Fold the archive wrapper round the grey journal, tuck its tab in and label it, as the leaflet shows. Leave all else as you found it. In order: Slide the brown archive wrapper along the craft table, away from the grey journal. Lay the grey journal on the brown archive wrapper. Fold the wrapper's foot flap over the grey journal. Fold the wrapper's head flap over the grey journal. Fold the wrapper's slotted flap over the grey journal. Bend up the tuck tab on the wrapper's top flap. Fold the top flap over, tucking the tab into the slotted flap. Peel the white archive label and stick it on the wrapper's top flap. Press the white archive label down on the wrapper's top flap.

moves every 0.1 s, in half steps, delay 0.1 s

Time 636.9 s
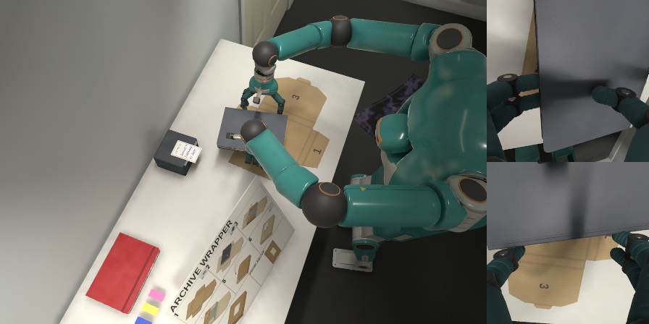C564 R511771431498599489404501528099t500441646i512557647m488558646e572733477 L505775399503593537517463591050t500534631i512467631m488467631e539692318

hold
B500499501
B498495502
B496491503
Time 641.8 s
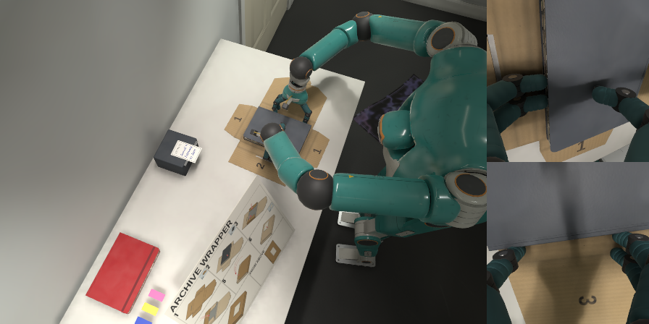C564 R538804446493599489414500550098t500442645i512557647m488558646e600751500 L525806415513592536539462584043t500534631i512473630m488475629e539713335

R509498519 L493498485i500495501m500511495
R510496523t500499500i500499500 L490496479i500494501m500503498
R509484519i500502500 L490484479m500500499
R506468513 L494466487i500497501m500488506
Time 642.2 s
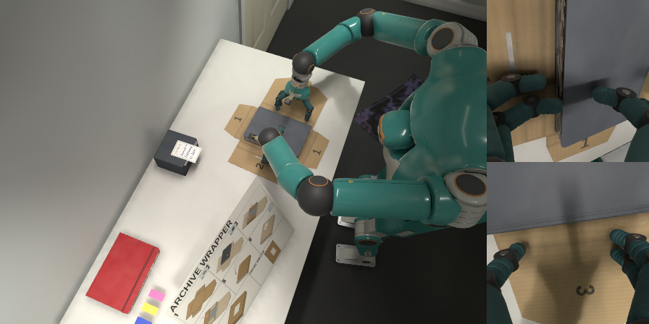C564 R540804450493599488414500551097t500442646i512555647m488558646e603751503 L523806411513592537539461583038t500534631i512470631m488488623e539713331

R503450508 L495448493m500482508e500458490
R501442504 L500442498m500482507
R500460500i500501500 L500462500
L502490500
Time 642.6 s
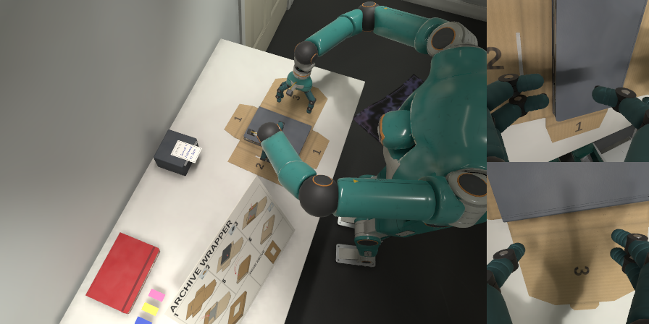C564 R541793452493599488414500551099t500441646i512557647m488558646e603746506 L522795410513592537539461583047t500534631i512468632m488471631e539705328

hold
hold
hold
hold
R488502500494502501500t500502500i500499500m500498500 L501502504501512508500
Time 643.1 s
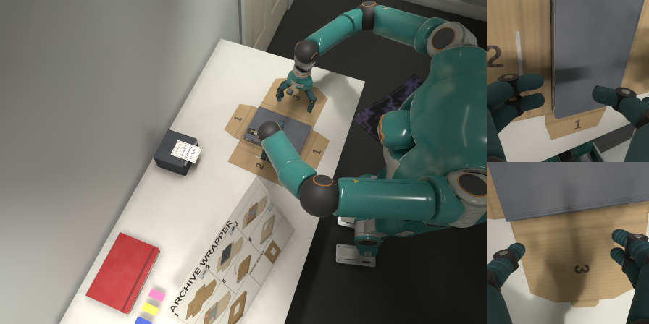C564 R541793452493599488414500551099t500441646i512557647m488558646e603745506 L523795410513592537539461583049t500534631i512468632m488468631e539705328

R477504498490506502500t500508501i500496501m500494501 L504504510505526517500i500499500
R473504494488508500500t500503500i500499500m500498500 L506506513505532519500
R472504492490508500500t500509501i500493501m500492501 L506506513505530519500
R468504493490506502500t500499499i500499499m500499499 L510506512505530519500
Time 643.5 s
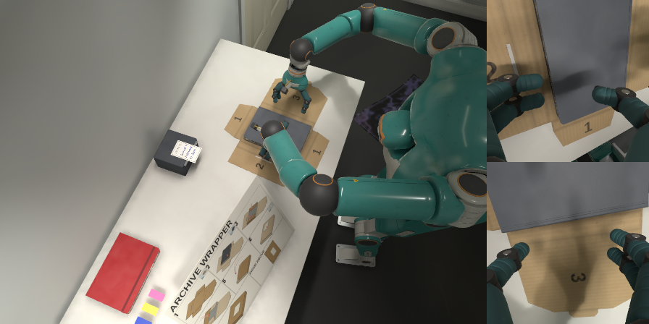C564 R536793451492598481416504555091t500446646i512555647m488554647e602747505 L523796412509592538558464573049t500534631i512467632m488468631e539705328

R467504495488506502500t500502500i500498500m500497500 L518506509505530519500t500501501i500499501m500499501
R467504495488508502500t500511500i500492500m500490500 L526504508506530521500
R466504493490508502500t500499500i500500499m500498500 L531504505506530521500m500499501
R462504492490506500500t500506500i500494500m500493500 L535504502503530520500
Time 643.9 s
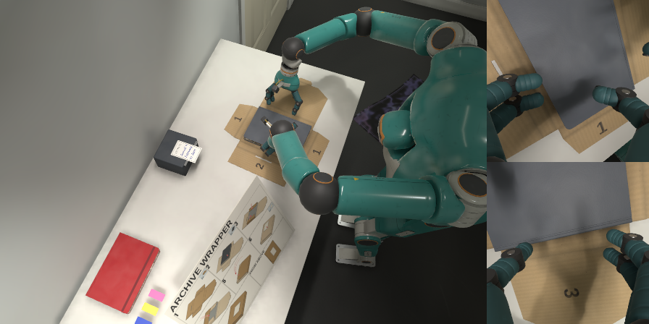C564 R529794449490596474419508558078t500453646i512549647m488547647e600748502 L528797414504591540578472556051t500535632i512466633m488467632e539704329

R460506492488506500500t500497499i500500499m500502499 L537506502503530520500m500499501
R460506492488508502500t500501500i500497500m500498500 L539506504505530519500e504476512
R462506492490508502500t500499500m500501500 L539506502505530519500
R460504492490508502500t500502500i500497500m500497500 L537504502505530519500
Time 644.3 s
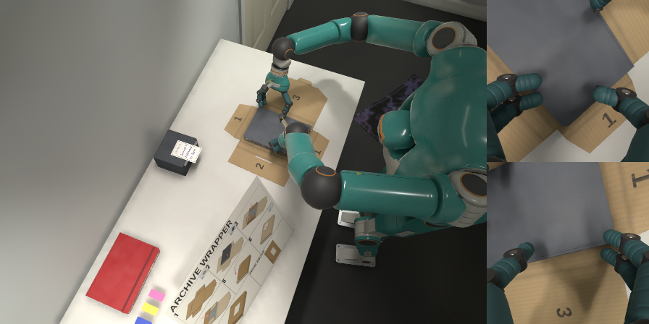C564 R520795447488593466422513562077t500452646i512547647m488546646e596750498 L536798415500590543592483535052t500535632i512466633m488466633e540700331

R463506494490508502500i500498500m500499500 L536508500505528517500t500501501i500500501
R460506492490508502500t500504500i500497500m500496500 L538506500505530519500
R460506492490506502500t500502499i500498499m500499499 L540506499505530519500
R462504492488506502500t500503500i500497500m500496500 L538504500505530519500
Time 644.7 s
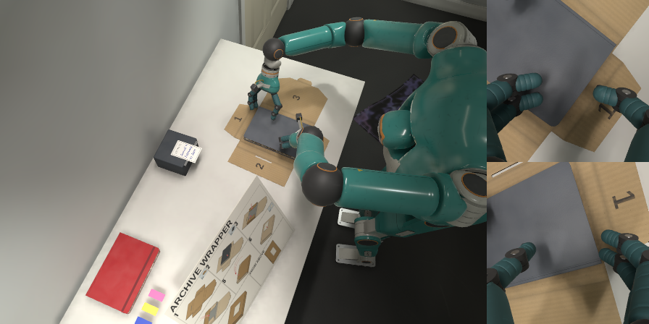C564 R512797446486590460426517565072t500455646i512545647m488544646e592751493 L544799415497588547599496513052t500535633i512466634m488466633e540698332

R460504492488508502500t500510499i500491499m500491498 L538504498505530519500t500500501i500499501m500499501
R463506494490508502500t500502500i500498500m500498500 L540504497505530519500
R464506494490508502500t500507499i500495499m500496499 L544506497505530519500m500500501
R464504494490508502500t500497500i500502500m500503500 L544504497505530519500
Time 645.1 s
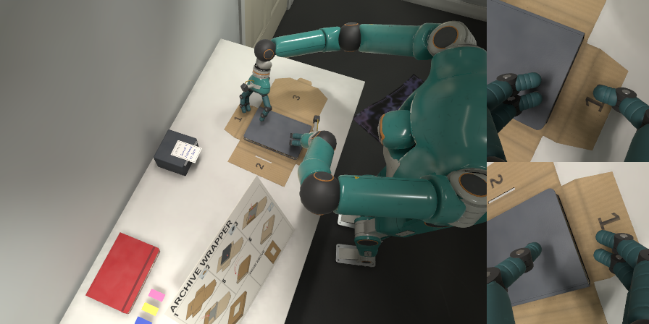C564 R503798444483587453429522567061t500460645i512539646m488538645e587751488 L553800415496586551599511490054t500536634i512465634m488465634e539703329

R464502492488506500500t500505499i500496499m500497499 L544504495505530519500t500501501m500500501e497518496
R466504493488506500500t500496496i500501495m500502495 L540504495506530521500t500501500e498514498
R471504495490508502500t500499499i500502500m500502500 L534506496505530519500e499516496
R479504495492508501500t500506498i500496499m500496499 L522506496505526517500e500520490
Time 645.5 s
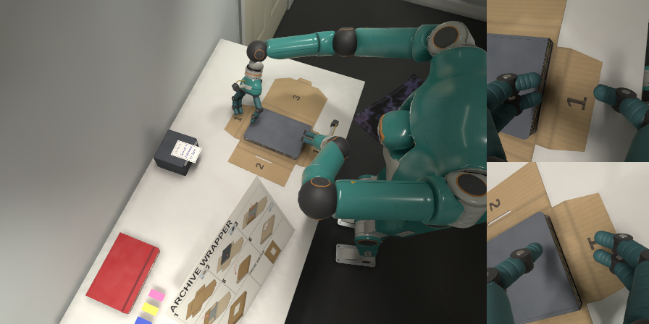C564 R496799442481582446432528568059t500461643i512537643m488537643e582750482 L562801414495583556591527469054t500536634i512465635m488465635e539708327

R488510498494506501500t500501495i500499495m500499496 L514510498502522514500e500528486
R496518501496502501500t500504498i500497499m500497499 L506518499501512508500e500534486
R500522502t500511497i500492498m500492498 L500524500e502536488
R500526500t500497497i500502497m500502497 L498526500e502536489
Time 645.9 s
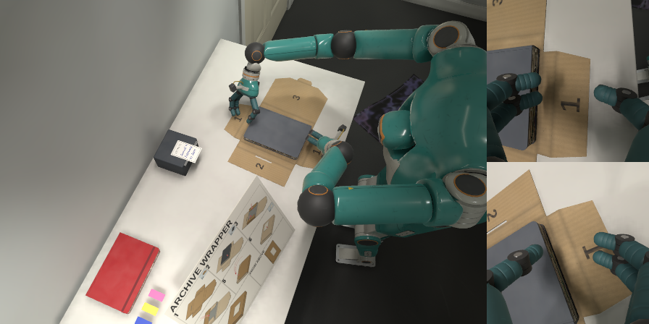C564 R493801442478580444434531569054t500465640i512536642m488536641e581751480 L565804413495581558584535458055t500536634i512465635m488465635e539713325

R500524498t500501500i500498498m500498498 L500524500e503532491
R502516500t500507498i500494497m500494498 L500514500e501520496
Rt500514496i500489497m500492498 Le502508498
Rt500509496i500493497m500495499 Lt500501501
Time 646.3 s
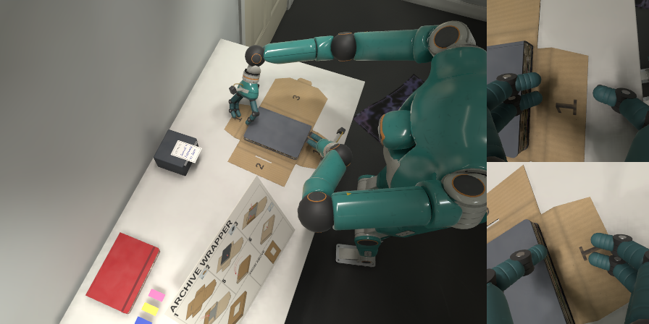C564 R493804442478580444434530569041t500471638i512530639m488529637e581751478 L565807414496581558584534458053t500535633i512465635m488465635e540719323

Rt500501499i500499499m500500499
R502506498t500483502i500512501m500515502 Lt500502502
R502508500t500484502m500518503
R500510500m500519503 Lt500503502
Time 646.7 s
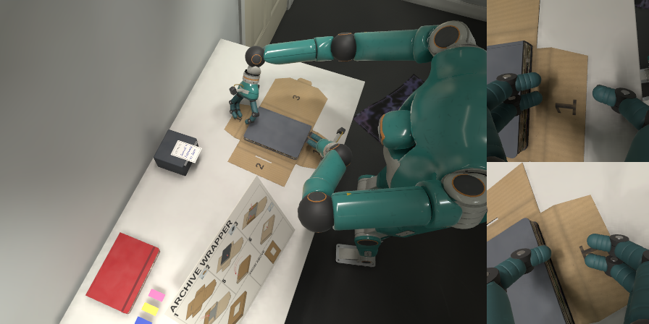C564 R493804442478580444434530569043t500469637i512531638m488527635e581752478 L565807413496581558584534458053t500535633i512465635m488465635e540719323

Rm500520503 Lt500503502
Rm500522503
Rm500523504 Lt500504502
Rm500523504
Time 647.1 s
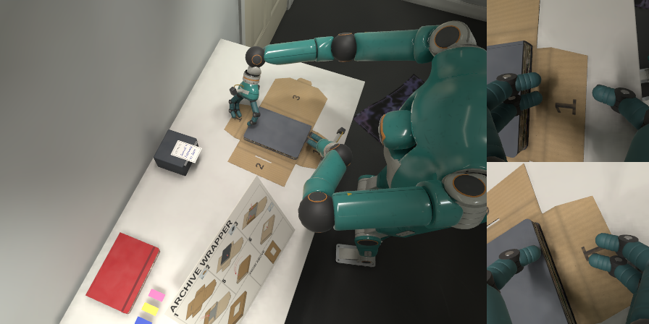C564 R493804441478580444434530569055t500461637i512537638m488531635e581752478 L565807413496581558584534458053t500535633i512465635m488465635e540719323

Rm500524504 L494504501
R499516506m500525504 L487504504t500505502
R499518506m500526504 L477502508
Rm500528504 L473502509
Rm500529504 L479504508
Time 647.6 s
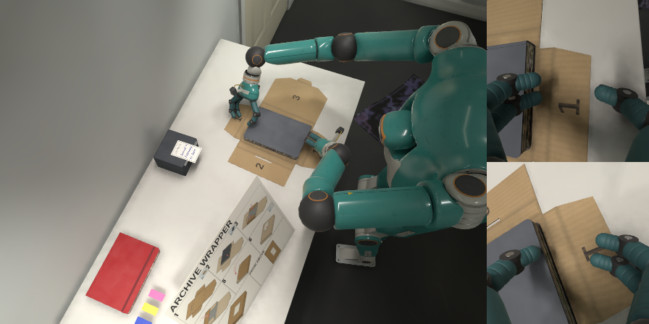C564 R493804441477580444434530569056t500461637i512537638m488532636e581752478 L564807414496581558584534458056t500538634i512465635m488465635e540718324

Rm500530503 L487504504t500501501
Rm500531503 L490502504
Rm500532503 L490500504t500500501
L490494504t500499501
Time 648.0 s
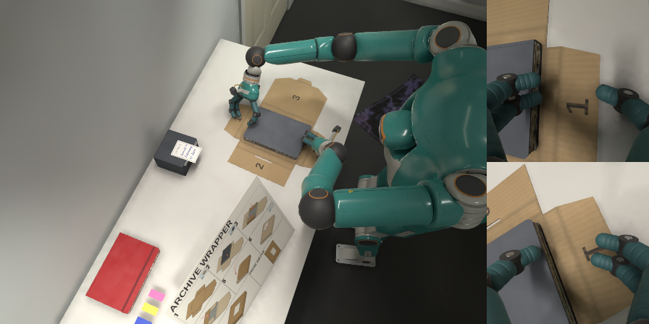C564 R493804441477580444434530569056t500461637i512537638m488533636e581752478 L562807415496581558584534458057t500539635i512465635m488465635e539717324

Rm500533502 L492486503501500504500t500498500
R501520506 L492480503503500506500
Rm500533502 L490476504503500508500t500496499
L488476504503500506500
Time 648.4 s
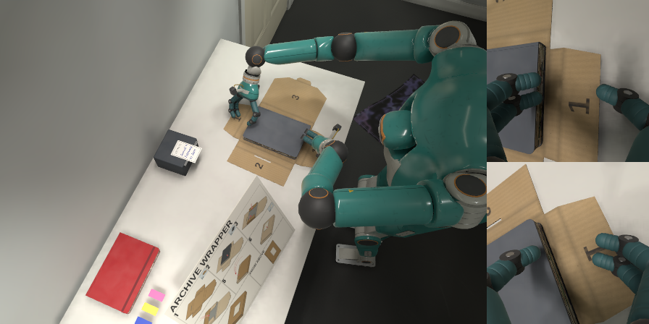C564 R493804441477580444434529569058t500461637i512537638m488535637e581752478 L561804415494581559583536458057t500539635i512465635m488465635e539715324

L485476507503500506500t500496499
L483480509503500506500t500496498
L479482510503500508500t500495498
Rm500528502 L476486512503500508500
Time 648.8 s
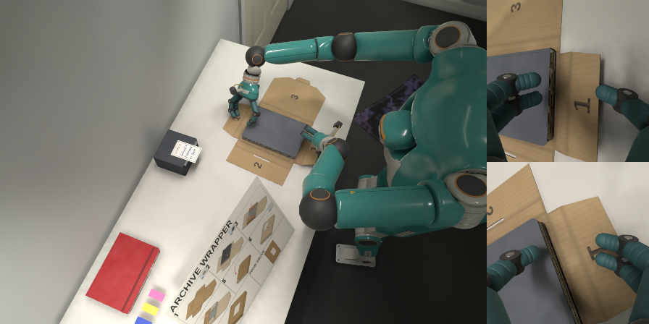C564 R493803441477580444434529569059t500461637i512537638m488538637e581751478 L559799416491579561582541459057t500539635i512465635m488465635e539713323

Rm500526502 L474492513503500508500
Rm500524502 L472496513503498508500t500495499
Rm500522502 L473500511503498508500t500495499
Rm500521502 L477504508503500506500
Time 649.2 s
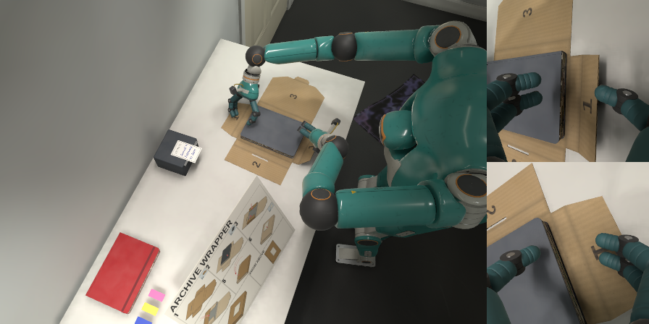C564 R493803441476580444433528569061t500461637i512537638m488542638e581751478 L555796418487577562579546460055t500537633i512465635m488465635e539712323

Rm500520503 L479506506498500500500t500498501e500506498
Rm500519503 L480510503495498493500t500503505i500498504m500498503e498498502
Rm500518503 L484518503494500491500
Rm500518503 L488528500495500493500t500507506i500498503
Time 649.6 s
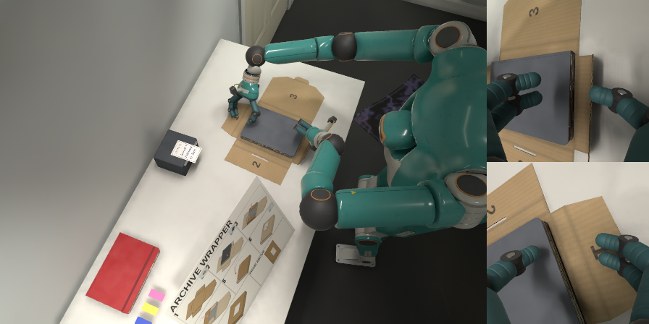C564 R493803441476580445433528569061t500461637i512537638m488542638e581751478 L553795420488577562580545460049t500530632i512464635m488464636e539712323

Rm500517503 L491544497495500493500t500510506
L493558495495498493500t500513506
Rm500515503 L493562493t500518507
Rm500515504 L490562491496498499500t500525510
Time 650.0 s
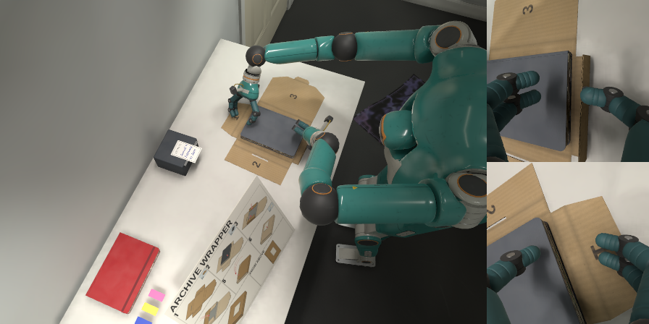C564 R493803441476580445433528569061t500461637i512537638m488542638e581751478 L553798420493579561582539459040t500519627i512462638m488463638e539711325

Rm500515504 L491518508t500507501
Rm500516504 L493502505t500499500
Rm500516504 L490502504t500497500
L488502504t500497500
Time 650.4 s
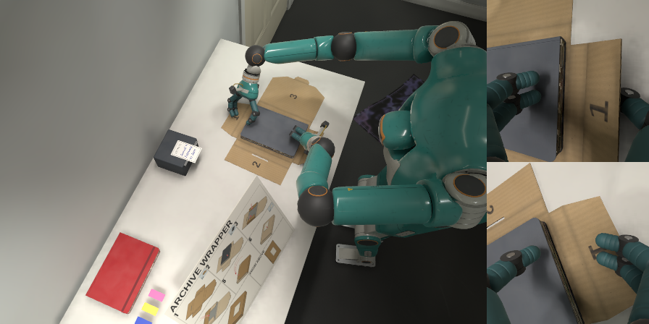C564 R492803442476580445433528569060t500461637i512537638m488540639e581752478 L551806420493580559583538459060t500540636i512462638m488463638e539716326

Rm500514503 L490502504t500499500
L494500503t500500501
L496496503
Rm500514503 L496490503
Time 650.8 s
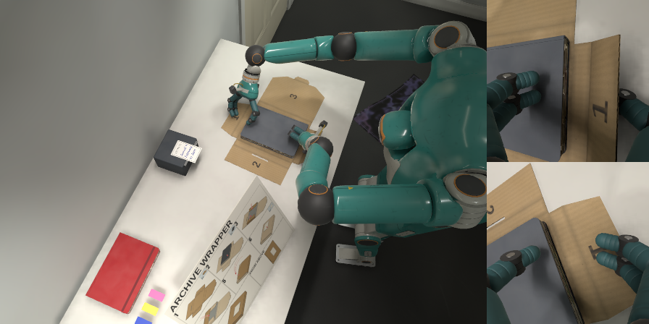C564 R492803442476580445433528569060t500461637i512537638m488539639e581751478 L550806420493580559583538459059t500538636i512462638m488463638e539716326

Rm500513503 L494486503
L493484505
L489484506
Rm500512503 L487486506t500498500
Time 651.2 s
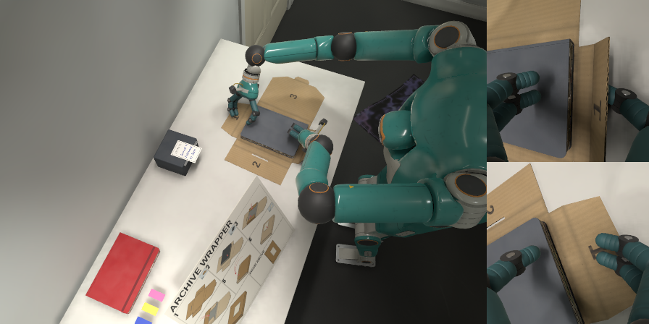C564 R492803442476580445433528569060t500461637i512537638m488539639e581751478 L549803421493580559583538459060t500540637i512462638m488463638e539713327

L485494507
L487500506
L488496504t500497499
Rm500511502 L486490502
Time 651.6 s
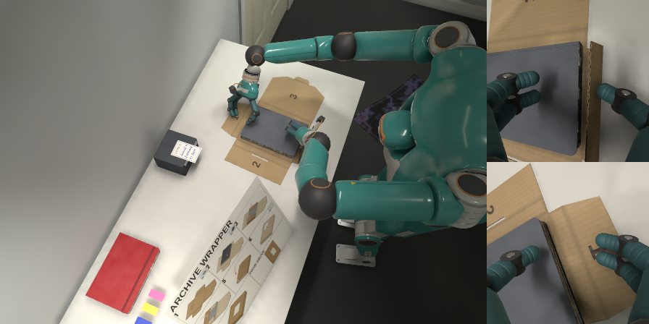C564 R492803442476580445433528569060t500461637i512537638m488539639e581751478 L547801422493580559583538459061t500540638i512462638m488463638e539710328

L484488501
L480490499t500497499
Rm500510503 L475494498t500497499
L475498496
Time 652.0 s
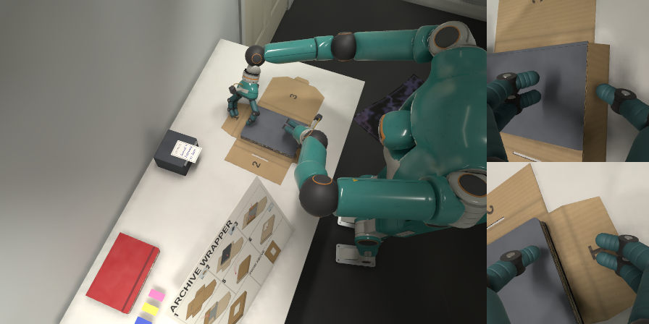C564 R492803442476580445433528569060t500461637i512537638m488539638e581751478 L544798422493580559583538459060t500540637i512462638m488463638e539706329

L475504494
L475508496t500497500
L484512499t500498500
Rm500509503 L490516500
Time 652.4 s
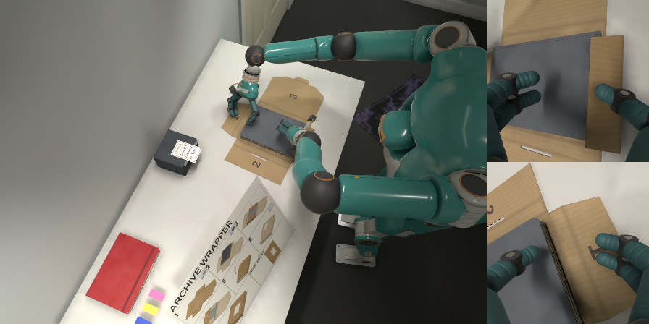C564 R492803442476580445433528569059t500461637i512537638m488539638e581751478 L539798420493580559583538459058t500538636i512462638m488463638e539703329

L496516501
L494516501t500501501
L494516501
Rm500508503 Lt500503502
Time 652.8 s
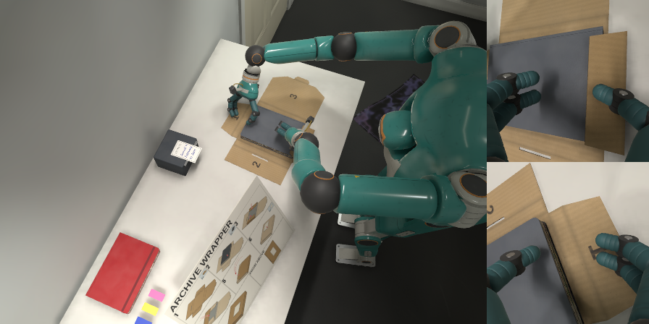C564 R492803442476580445433528569060t500461637i512537638m488539638e581751478 L538800420494580560583537459056t500535635i512462638m488463638e539704330

Lt500504503
Rm500507503 Lt500505503
L494512503
L508506523t500505503e501510516
L523498539e500512526
